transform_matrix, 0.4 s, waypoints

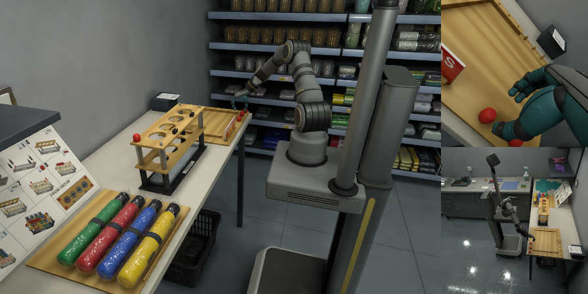R 410 -394 927, 0 0 -100, 100 -1 0, 40, tips 13 13 104, 18 66 105, 4 66 105. Base. Camera 75 965 1524, 27 -82 -51, -95 -30 -2
matrix: 0.009 1.000 0.003 0.410 1.000 -0.009 0.002 -0.394 0.002 0.003 -1.000 0.927; gripper: 0.040; thumb: 0.013 0.013 0.104; index: 0.018 0.066 0.105; middle: 0.004 0.066 0.105
base: 0.000 0.000 0.000

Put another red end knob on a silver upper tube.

matrix: 0.018 1.000 0.001 0.413 1.000 -0.018 -0.010 -0.395 -0.010 0.001 -1.000 0.877; thumb: 0.012 0.013 0.104
